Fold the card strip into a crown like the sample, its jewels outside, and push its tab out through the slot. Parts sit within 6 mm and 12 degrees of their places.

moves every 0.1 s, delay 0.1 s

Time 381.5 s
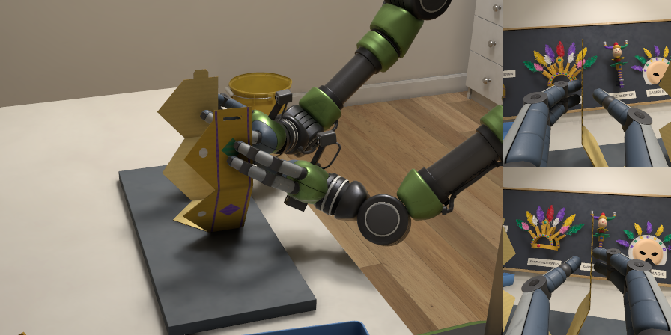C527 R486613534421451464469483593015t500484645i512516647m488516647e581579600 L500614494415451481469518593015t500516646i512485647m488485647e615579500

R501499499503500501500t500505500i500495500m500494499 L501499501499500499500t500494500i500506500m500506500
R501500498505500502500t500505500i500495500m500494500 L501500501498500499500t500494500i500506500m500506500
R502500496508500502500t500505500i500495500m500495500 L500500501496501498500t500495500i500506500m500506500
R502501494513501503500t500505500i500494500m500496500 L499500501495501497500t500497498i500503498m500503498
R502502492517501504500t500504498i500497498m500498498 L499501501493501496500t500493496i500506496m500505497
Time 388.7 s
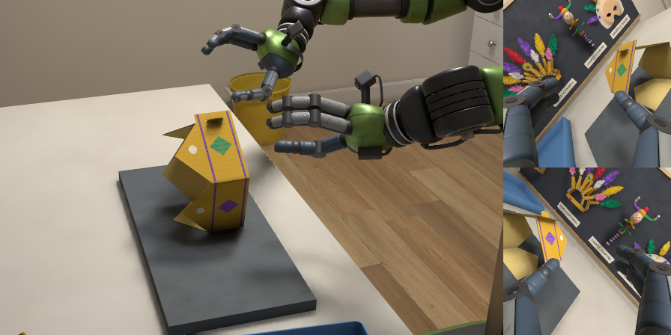C527 R493601552425507435452427548079t500451646i512547647m488547647e612579610 L515601485401509510513575565079t500548646i512452647m488453647e644579510

L503492492
R500497503 L501497498
R501499501
hold
hold
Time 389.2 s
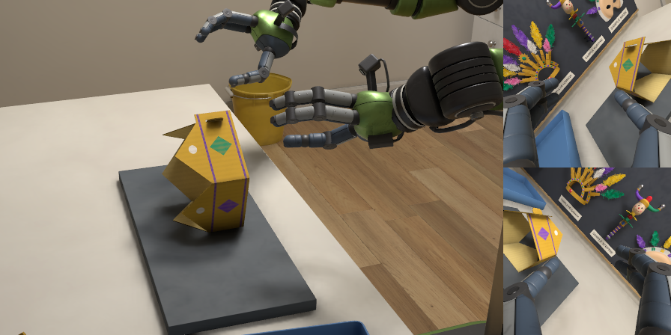C527 R491597556426515435446429546079t500451646i512547647m488547647e609579608 L517598481402517510519572567079t500548646i512452647m488453647e641579510

hold
hold
hold
hold
hold
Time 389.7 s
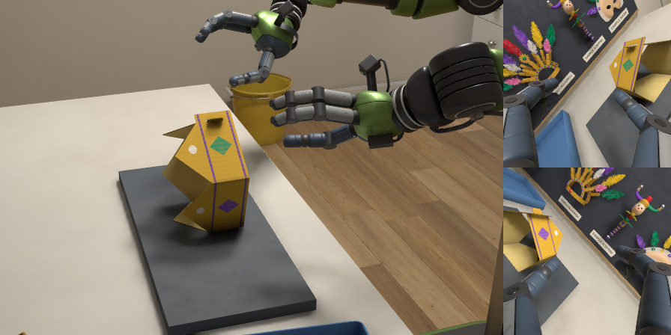C527 R491598556426515435446429546079t500451646i512547647m488547647e610579608 L517598481402517510519572567079t500548646i512452647m488453647e641579510

hold
hold
hold
hold
hold
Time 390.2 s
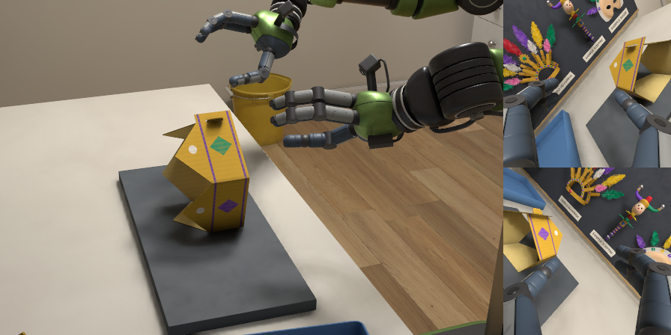C527 R491598556425515435446429546079t500451646i512547647m488547647e610579608 L517598481402517510519572567079t500548646i512452647m488453647e641579510

done
